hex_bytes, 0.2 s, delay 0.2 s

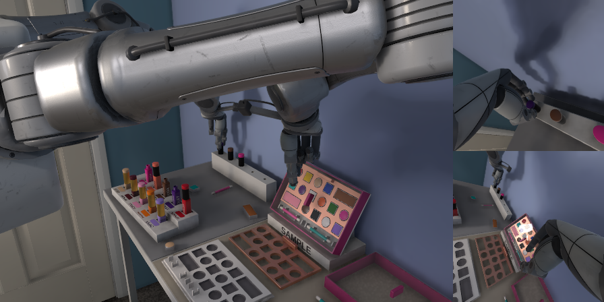R 128 363 726, 0 100 -1, 37 1 93, 14, tips 15 30 134, 16 72 136, 7 47 80, -11 43 71. L -36 516 1275, 0 100 0, -12 0 -99, 17, tips 16 -32 134, 26 -66 136, 6 -65 136, -11 -44 71. Camera 614, -1 39 92, 100 3 0

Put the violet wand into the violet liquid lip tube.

800800800800800800DEF8008008008008008008008008008008008008088037C8800800800FFF7F481E7FA8037D87F880082C7F5800800800
